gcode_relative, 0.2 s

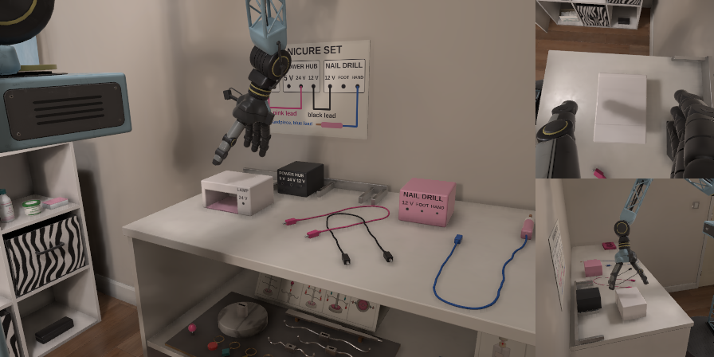R 695 235 163, -9 41 -91, 98 20 -1, 152, tips 0 -93 176, 30 90 178, 0 90 178, -30 90 178. Base. Camera -128 -655 420, 70 66 -27, 68 -73 -4

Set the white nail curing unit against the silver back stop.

G91 G1 X0.1 Y-0.2 Z-8.0
